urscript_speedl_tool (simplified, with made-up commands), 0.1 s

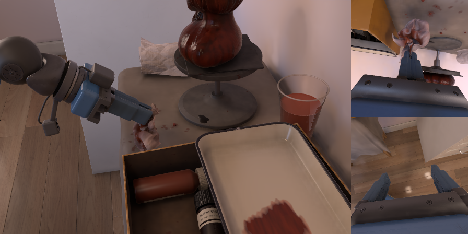R -329 394 92, 49 87 -4, 8 -10 -99, 94. L -80 435 613, 82 57 10, -12 0 99, 3. Camera 540, -3 59 81, 100 5 0

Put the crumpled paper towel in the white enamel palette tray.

right: speedl(in_tool([0.000, 0.000, 0.000, 0.00, 0.00, 0.00]), a=5)
right: rq_move(0)
left: speedl(in_tool([0.000, 0.000, 0.000, 0.00, 0.00, 0.00]), a=5)
left: rq_move(239)
